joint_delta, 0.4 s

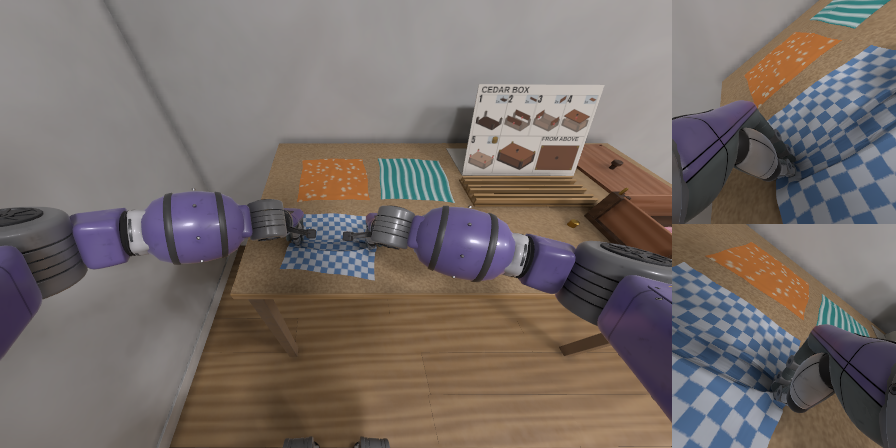R joints 81 36 -83 102 24 -72 78, 533 -97 16, 1 0 -100, 100 -7 1, 0, tips 14 39 123, 21 44 123, 8 47 125, -13 47 122. L joints 93 39 -98 99 31 -59 78, 548 108 17, 1 0 -100, -100 7 -1, 0, tips 15 -38 126, 21 -50 125, 8 -48 126, -13 -47 122. Torso joints 442. Base. Head 0 49. Camera 160 0 523, 66 0 -75, 0 -100 0

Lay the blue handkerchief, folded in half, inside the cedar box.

R519509514527524472490500t504527488i497485492m498491495r500501500 L531512500529527480494500t504464482i498518491m497510494r500500500 B500500500 E501500
